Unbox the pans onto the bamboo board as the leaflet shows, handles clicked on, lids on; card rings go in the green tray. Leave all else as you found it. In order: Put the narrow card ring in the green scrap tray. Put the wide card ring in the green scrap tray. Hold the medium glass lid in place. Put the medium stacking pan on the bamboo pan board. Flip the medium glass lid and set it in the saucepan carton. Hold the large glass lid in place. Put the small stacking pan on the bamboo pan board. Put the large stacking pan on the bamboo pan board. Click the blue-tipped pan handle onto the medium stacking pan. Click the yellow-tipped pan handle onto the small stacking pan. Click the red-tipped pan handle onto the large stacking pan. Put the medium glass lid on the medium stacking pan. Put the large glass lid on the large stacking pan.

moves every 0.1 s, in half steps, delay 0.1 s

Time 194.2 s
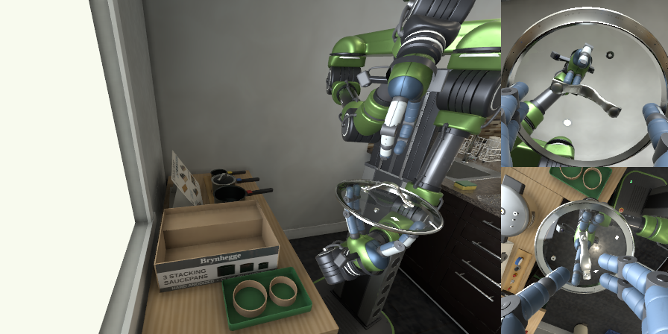C524 R566536348500600500567500575030t500476645i512523647m488523647e587542421 L568566345500400499547500412122t500572647i512433649m488432649e634606403

R514568488500498500500
R512572490
R509568495
R506550500
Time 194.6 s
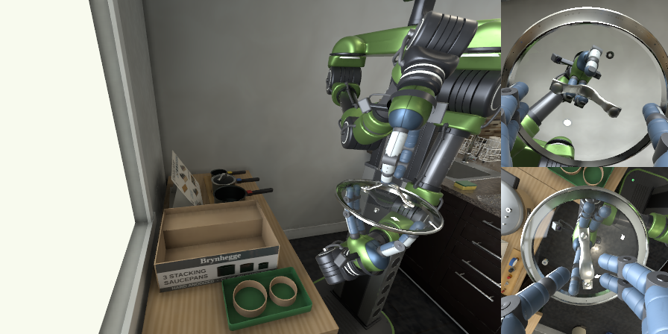C524 R568548345500600501566500575030t500476645i512523647m488523647e588548423 L568566345500400499547501412122t500572647i512433649m488432649e634606403

R503532503
R501514504
L501496504
R501500504
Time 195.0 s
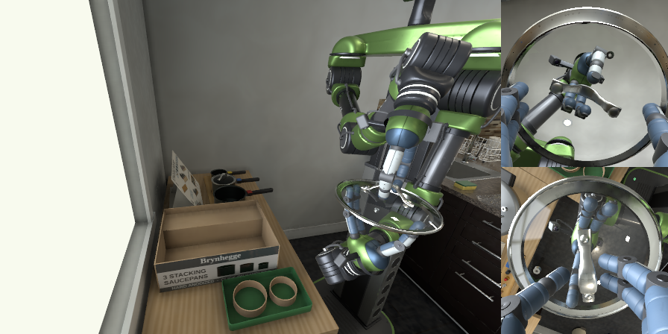C524 R568554345500600500566500575030t500476645i512523647m488523647e589553425 L568566345500400499547500412122t500572647i512433649m488432649e634606403

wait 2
Rt500508500i500492500m500491499
Rt500511500i500488500m500487499
Rt500508500i500492500m500492500
Rt500504499i500496499m500496499
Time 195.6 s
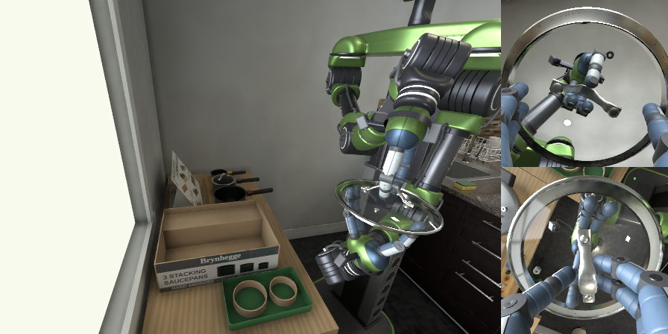C524 R568555345500600500566500575014t500484645i512515647m488515646e589553425 L568566345500400499547500412122t500572647i512433649m488432649e634606403

Rt500502500i500497500m500498500
Rt500503499i500497499m500497499
Rt500508497i500493498m500493498
Rt500513494i500489495m500490496
Rt500511494i500489495m500491496
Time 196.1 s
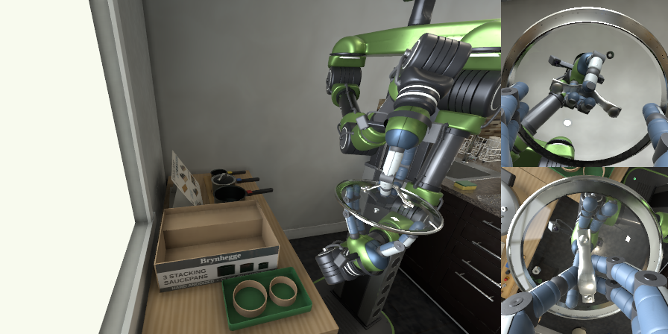C524 R568555345500600500566500575002t500491643i512511646m488509645e589553425 L568566345500400499547501412122t500572647i512433649m488432649e634606403

Rt500506498i500491497m500494498
Rt500503499m500497499
Rm500497499
Rt500503499
Rt500502500i500494498m500498500
Rt500501500i500495498
Rm500499500
Rt500499501i500497499 Lt500498499i500499498m500500498
Rt500498501i500498499m500501500
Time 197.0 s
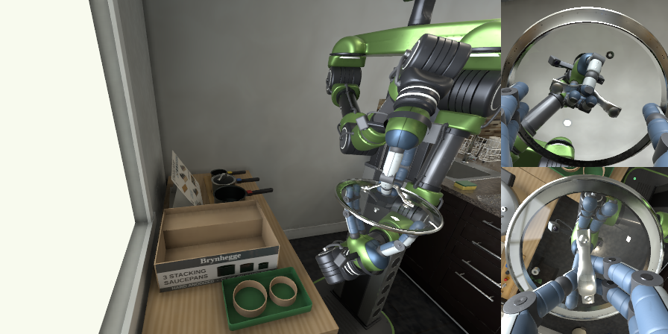C524 R568555345500600500566500575000t500494643i512509646m488506645e589553425 L568566345500400499547501412122t500572647i512433649m488432648e634606403

Rt500497502m500501501 Lt500497499i500500498m500501498
Ri500499500m500502501 Lt500496500i500502499m500503500
Rt500498501i500501500 Lt500496500i500503500m500503500
Rm500501500 Lt500495502i500503501m500504501
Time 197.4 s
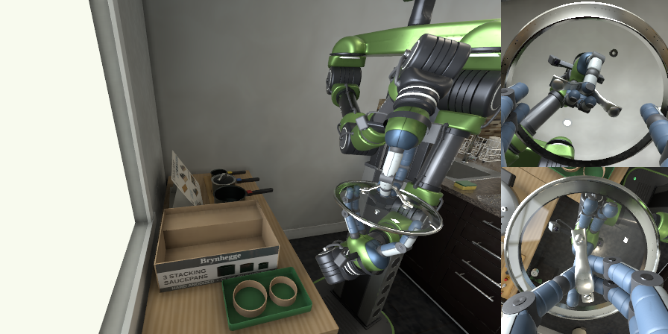C524 R568555345500600500566500575002t500490645i512510646m488508646e589553425 L568566345500400499547501412116t500568646i512435647m488435647e634606403

Ri500501500 Lt500483503i500512502m500514502
Lt500473503i500521503m500521503
Ri500499500 Lt500479502i500517502m500516502
Lt500492499i500507500m500505500
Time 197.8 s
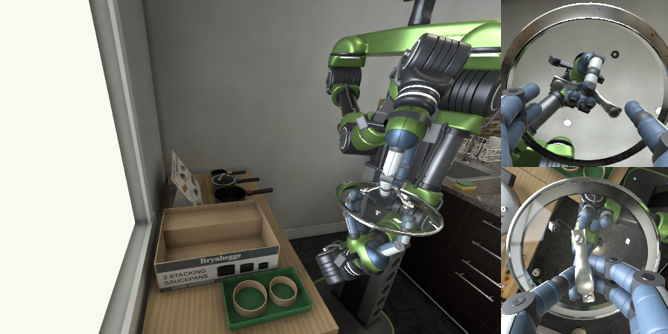C524 R568555345500600500566500575003t500489645i512511646m488509646e589553425 L568566345500400499547500412081t500548649i512449649m488450649e634606403

R501494504 Lt500505499i500496499m500495499
R501490504t500499500 Lt500511499i500491499m500491499
R500480506 Lt500513499i500490499m500490499
R494468508m500501500 Lt500513499i500492499m500492499
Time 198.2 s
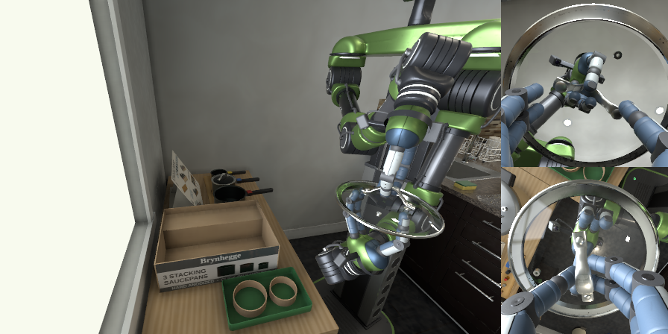C524 R568554345500600500566500575006t500487646i512511647m488510646e589553425 L568566345500400500547500412083t500548648i512447649m488448649e634606403

R478458514500504500500t500504499i500498499m500499500 Lt500511498i500494499m500493499
R460450521500508500500t500506498i500497499m500497499 L501500504t500511497i500493498m500492498
R439450534500514500500 Lt500507498
R419456546498518501500 Lt500505499
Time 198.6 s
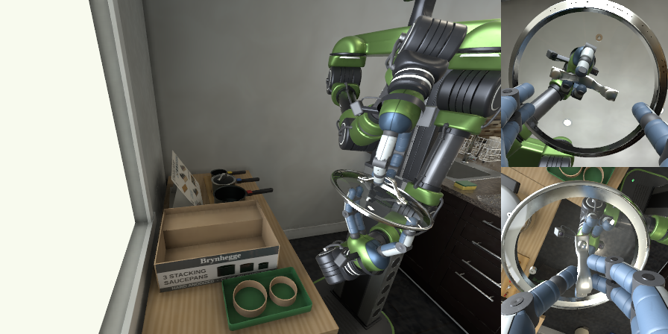C524 R563547347500600501568499573007t500487646i512511647m488512647e586549423 L568566345500400500547500412106t500561646i512439647m488438647e634606403

R403472559498522501500t500504498
R397490570500524500500t500503499i500498499m500497499
R399508582500524500500
R404520588500524500500
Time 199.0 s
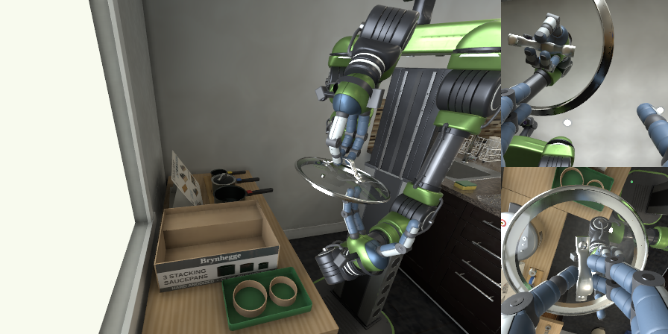C524 R545543357500600500578500563007t500487646i512511647m488511647e577549425 L568566345500400500547500412112t500565645i512436646m488436646e634606403

R411532593500524500500
R419540596500522500500i500498500
R427550599500520500500
R431554601501520502500t500503499
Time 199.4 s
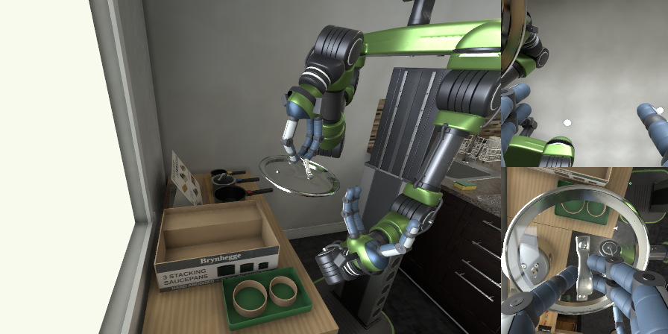C524 R529550373500600500586500551008t500487646i512512647m488512647e568558433 L568566345500400500547500412112t500565645i512436646m488436646e634606403

R437560604501520502500m500498499
R442562605500520500500i500498499
R448566605500518500500
R451566606500518500500
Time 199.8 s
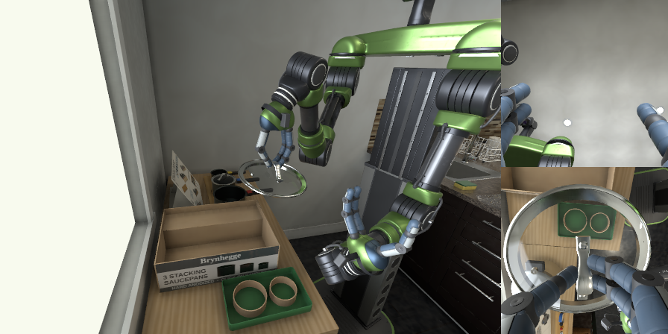C524 R517562392500600499592500540008t500487646i512511647m488512647e562571445 L568566345500400500547500412112t500565645i512436646m488436646e634606403

R454568606503518500500i500499500
R456568609502518499500
R459570609500516500500t500502499
R462570609500516500500
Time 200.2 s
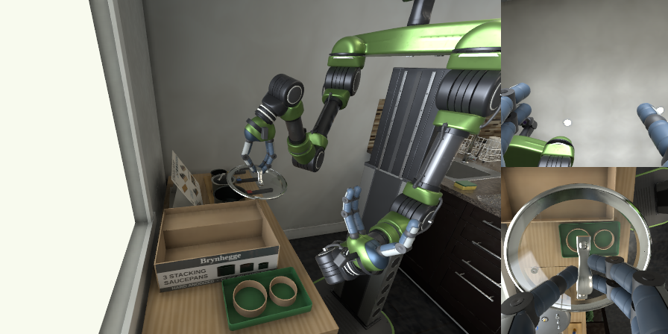C524 R508575411500600500596500529008t500487646i512512647m488512647e560583459 L568566345500400500547500412112t500565645i512436646m488436646e634606403

R465570609501518502500
R466570608501518502500
R468570610500518500500
R469568611500518500500t500504499
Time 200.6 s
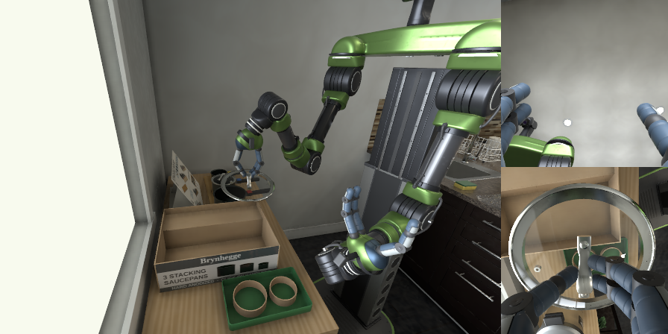C524 R500591433500600500599500517009t500486646i512512647m488512647e563595477 L568566345500400500547500412112t500565645i512436646m488436646e634606403

R469568611500518500500
R472568611501518502500i500498499
R473566613501518502500
R474564614501518502500
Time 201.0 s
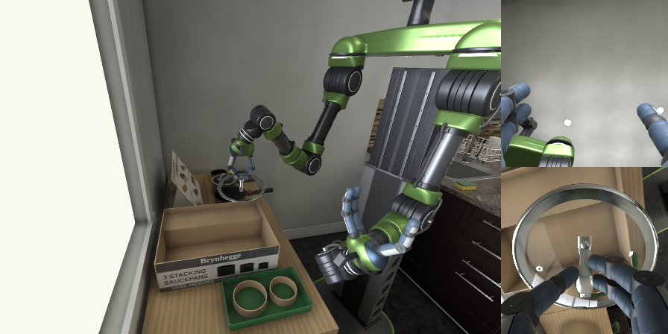C524 R494602451500600500600500507009t500486646i512512647m488513648e567600488 L568566346500400500547500412112t500565645i512436646m488436646e634606403

R474564614500520500500
R474564614500520500500
R476562616500520500500t500503499
R477560617501520502500
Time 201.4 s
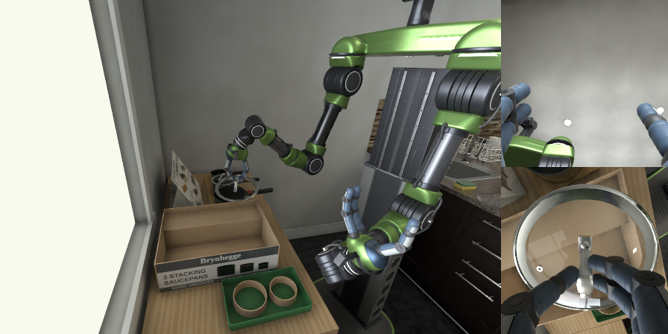C524 R489615472501600500600499494009t500486646i512512647m488513648e573604498 L568566346500400500547500412112t500565645i512436646m488436646e634606403

R477556617501520502500
R478556619501522502500
R478554619501522502500
R477552620501522502500
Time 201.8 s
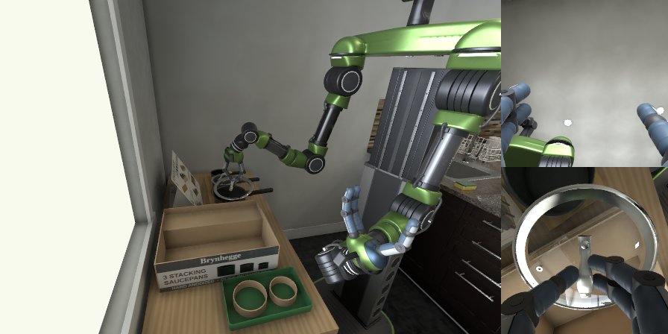C524 R484626493500600500598500481009t500486647i512512647m488513648e578606505 L568566346500400500547500412112t500565645i512436646m488436646e634606403

R477548620501522502500
R480546620501524502500
R480540612501522502500
R484534598501518502500
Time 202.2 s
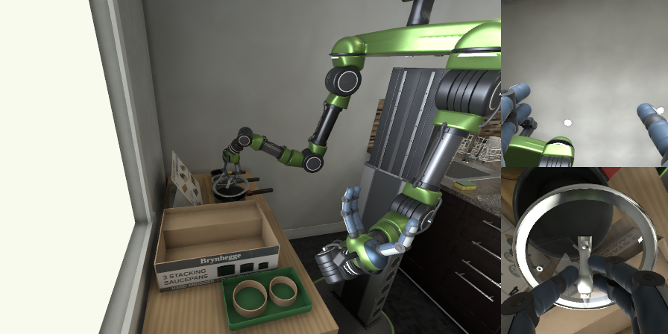C524 R479636516500600500594500467009t500486647i512512647m488513648e579606509 L568566346500400500547500412112t500565645i512436646m488436646e634606403

R487524577501514502500
R492514555501512502500
R495506534
hold
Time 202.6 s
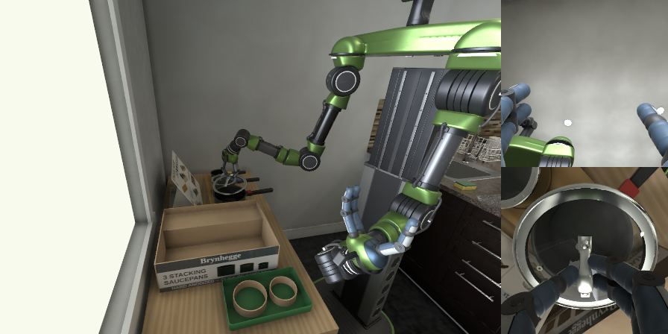C524 R477641529500600500591500459010t500486647i512512647m488513648e576606512 L567566346500400500547500412112t500565645i512436646m488436646e634606403

hold
hold
hold
hold
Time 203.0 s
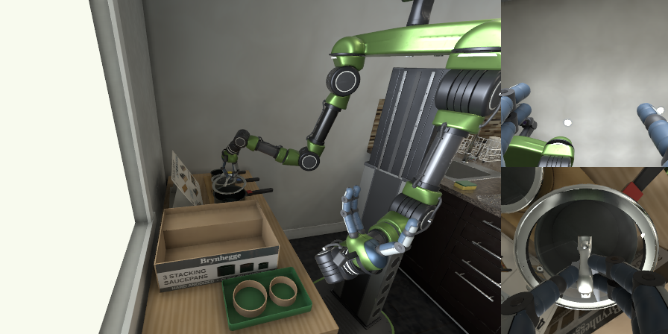C524 R476642530500600500591500458010t500486647i512512647m488513648e576605513 L568566346500400500547500412112t500565645i512436646m488436646e634606403

R503496497 L504500499
R503494495 L505500496
L506500495
hold
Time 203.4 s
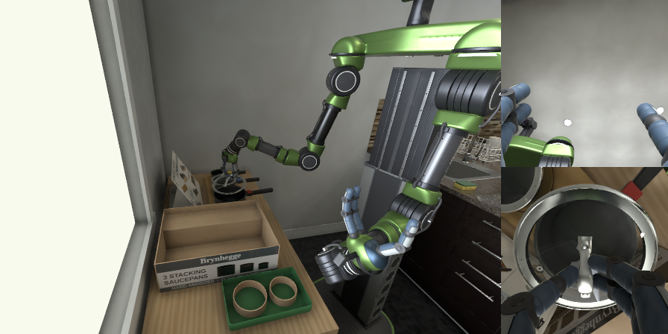C524 R476641530500600500591500458010t500486647i512512647m488513648e576605513 L568566345500400500547500412112t500565645i512436646m488436646e634606402

R503496497
hold
hold
R505510503
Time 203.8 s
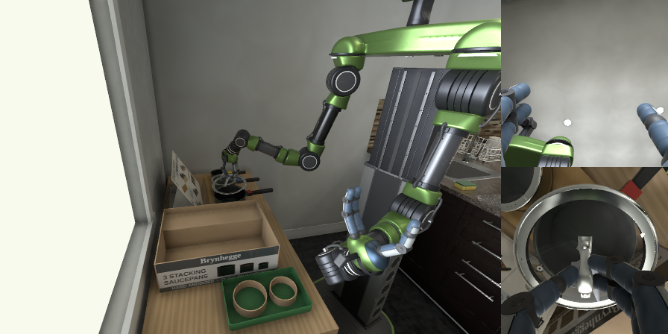C524 R476641530500600500591500458010t500486647i512512647m488513648e576605513 L568566345500400500547500412112t500565645i512436646m488436646e634606402

R508526509
R509544513
R509554513
R506550510
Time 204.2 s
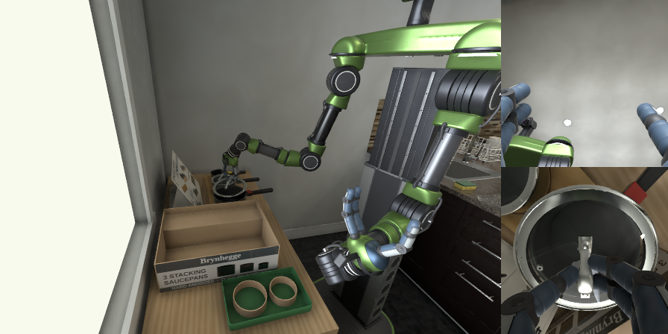C524 R477648531500600500591500458009t500486647i512512647m488513648e578606513 L568566345500400500547500412112t500565645i512436646m488436646e634606402

R504538505
R503526500
R504518499
R504510499
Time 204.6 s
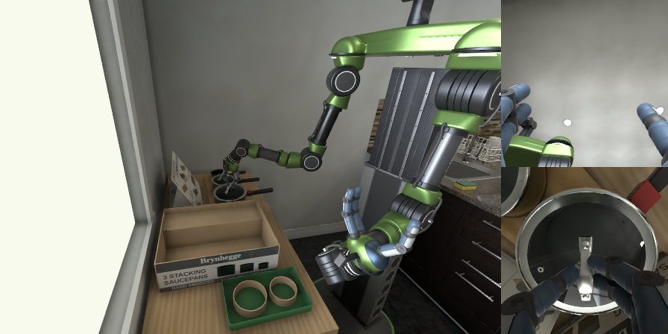C524 R477656532500600500591500458009t500486646i512511647m488514648e579606513 L568566345500400500547500412112t500565645i512436646m488436646e634606402

R503504500
hold
hold
hold
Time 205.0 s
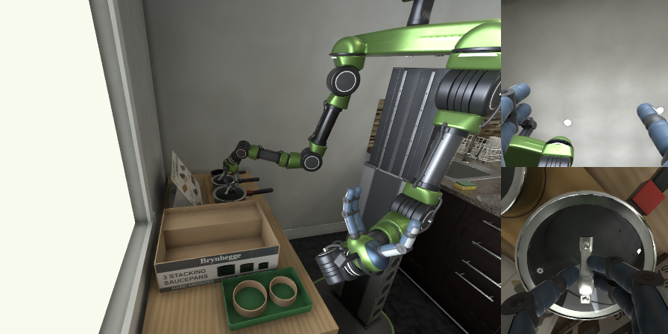C524 R477657532500600500591500458009t500486646i512511647m488514648e579606513 L568566345500400500547500412112t500565645i512436646m488436646e634606402

R503500500t500501500m500498500
Rt500499500i500499500m500499500
Rt500498500i500502500m500501500
Rt500497500i500503500m500503500
Rt500496500i500505500m500504500
Rt500493499i500508500m500507499
Rt500487499i500515500m500514499
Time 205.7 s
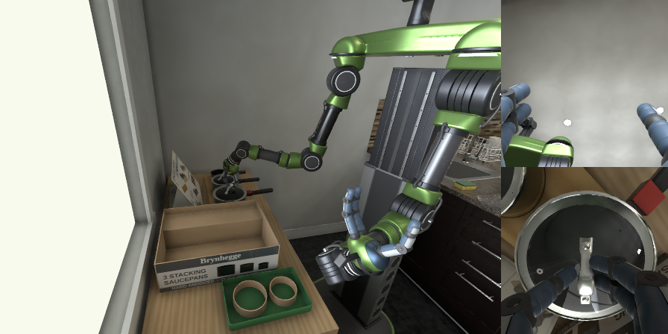C524 R478657532500600500591500458016t500482647i512514647m488517648e579606513 L568566345500400500547500412112t500565645i512436646m488436646e634606402

Rt500481499i500521500m500520499
Rt500478500i500523500m500522500
Rt500485500
hold
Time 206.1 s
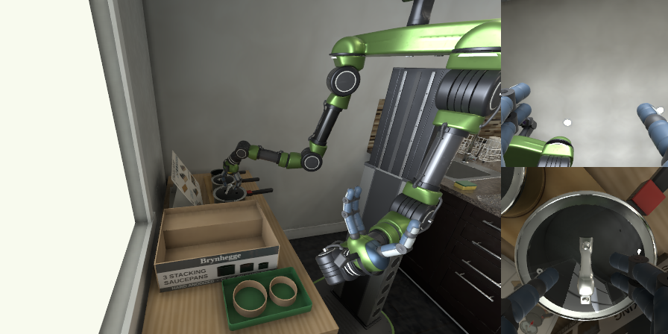C524 R478657532500600500591500458064t500458646i512539647m488540647e579606513 L568566345500400500547500412112t500565645i512436646m488436646e634606402

Rm500503499
hold
hold
R502490499
R502472499
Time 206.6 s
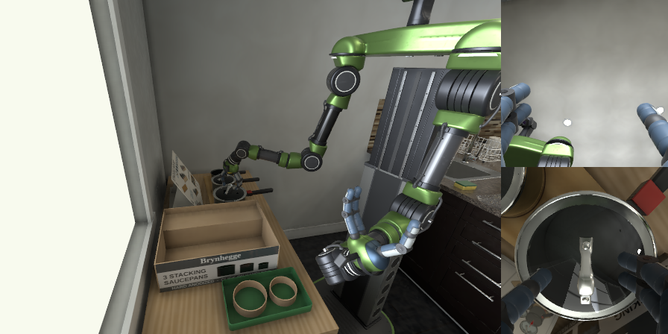C524 R478657532500600500591500458069t500456646i512543647m488543647e579606513 L568566345500400500547500412112t500565645i512436646m488436646e634606402

R502442499
R503408500
R503384500
R503374500
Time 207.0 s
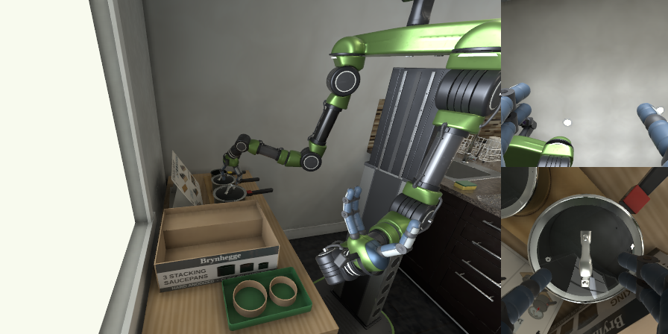C524 R478645532500600500591501458070t500456646i512543647m488543647e578606513 L568566345500400500547500412112t500565645i512436646m488436646e634606402

R503386500
R503414500
R503446500
R503474500
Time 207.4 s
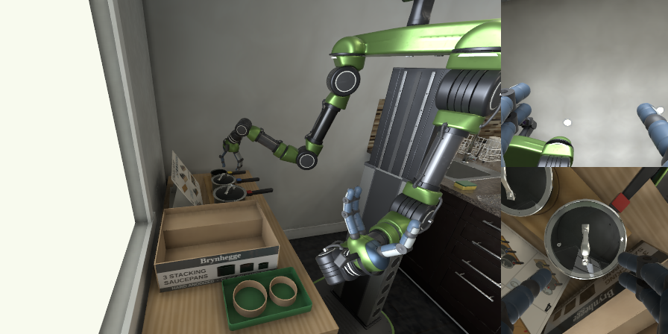C524 R478626532499600500591501458070t500456646i512543647m488543647e573605514 L568566345500400500547500412112t500565645i512436646m488436646e634606402

hold
hold
hold
hold
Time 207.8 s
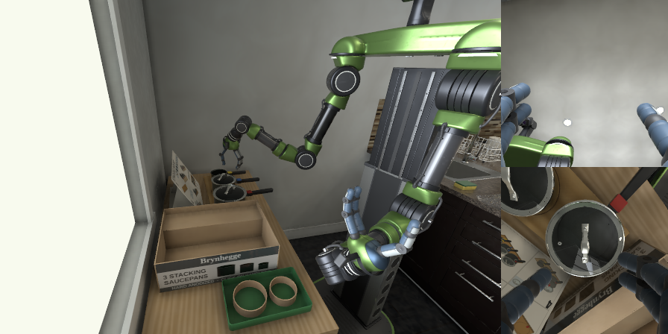C524 R478624532500600500591500458070t500456646i512543647m488543647e572604514 L568566345500400500547500412112t500565645i512436646m488436646e634606402

hold
hold
hold
hold
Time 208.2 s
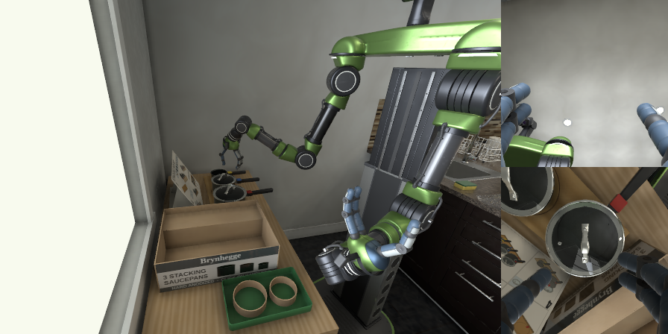C524 R478625532500600500591500458070t500456646i512543647m488543647e572604514 L568566345500400500547500412112t500565645i512436646m488436646e634606402

hold
